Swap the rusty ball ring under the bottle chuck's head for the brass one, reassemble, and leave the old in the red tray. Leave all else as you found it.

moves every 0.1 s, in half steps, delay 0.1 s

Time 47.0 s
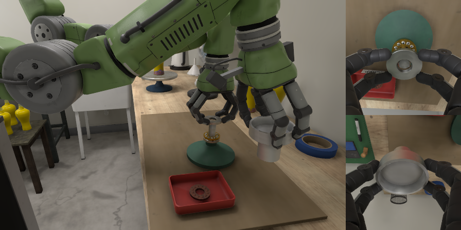C523 R544547334531595508474500597059t518461646i518536646m482537646r482460646e455522327 L528568384500600500597500526033t519525630i518477630m482476630r482526631e454517407

Ri504477495m504475494r504525495 L496538502
Ri504477495m504475494r504525495 L496532502
Ri504477495m504475494r504525495 L498526502t500498499i500505498m500506498r500493498
Ri504477495m504475494r504525495 L496516502t500499500i500502500m500502500r500498500
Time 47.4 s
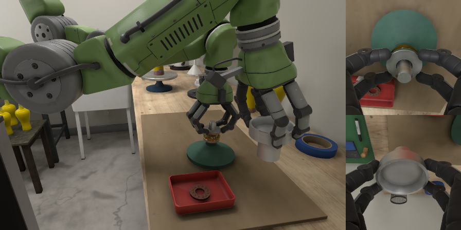C523 R544547334531595508474500597059t518461646i518536646m482537646r482460646e455522327 L528577384500600500597500526033t519525630i518477630m482476630r482526631e454522407

Ri504477495m504475494r504525495 Lt500501500i500499500m500499500r500501500
Ri504477495m504475494r504525495 L496500502t500502500i500498500m500498500r500502500
Ri504477495m504475494r504525495 Lt500503500i500497500m500497500r500502500
Ri504477495m504475494r504525495 Lt500503500i500497500m500497500r500503500
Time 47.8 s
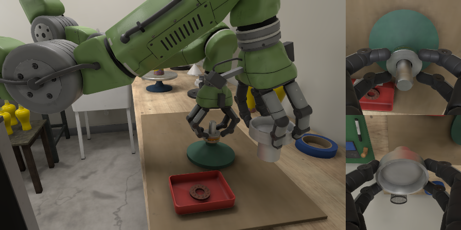C523 R544547334531595508474500597059t518461646i518536646m482537646r482460646e455522327 L528578384500600500597500526035t519526630i518476630m482475631r482527631e454522407

Ri504477495m504475494r504525495 Lt500505500i500494500m500494500r500505501
Ri504477495m504475494r504525495 Lr500504500
Ri504477495m504475494r504525495 Lr500502500
Ri504477495m504475494r504525495
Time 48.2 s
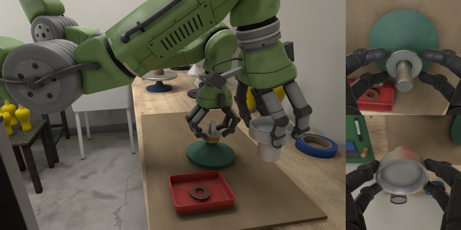C523 R544547335531595508474500597059t518461646i518536646m482537646r482460646e455522327 L528578384500600500597500526045t519531630i518470630m482470631r482532631e454522407

Ri504477495m504475494r504525495 Lt500500501i500499500
Ri504477495m504475494r504525495 L496494502
Ri504477495m504475494r504525495 L498484502
R495496507500498500500i504477495m504475494r504525495 L498470502
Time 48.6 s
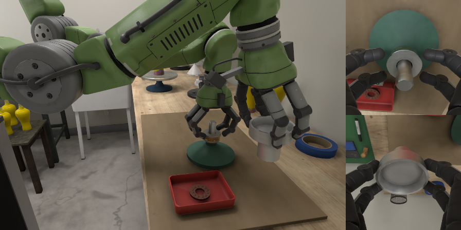C523 R544547334531595508474500597059t518461646i518536646m482537646r482460646e455522327 L528578385500600500597500526047t519532631i518469630m482469631r482532631e454522407

R490496521500496500500i504477495m504475494r504525495 L498450502
R482496542500494498500i504477495m504475494r504525495 L493436507
R475496565500492498500i504477495m504475494r504525495 L485430526500500496500
R469496584500492498500i504477495m504475494r504525495 L473438551501500492500
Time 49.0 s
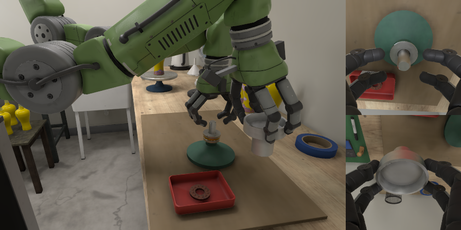C523 R542547340531595509471500596059t518461646i518536646m482537646r482460646e454522329 L527567385501600500597499526047t519532631i518469630m482469631r482532631e454518407

R464496596502490500500i504477495m504475494r504525495 L460456577503500488500
R463498604502488500500i504477495m504475494r504525495 L452474594502500484500
R463498604500488500500i504477495m504475494r504525495 L448484602502500484500
R462500601500488500500i504477495m504475494r504525495 L449486604502500484500
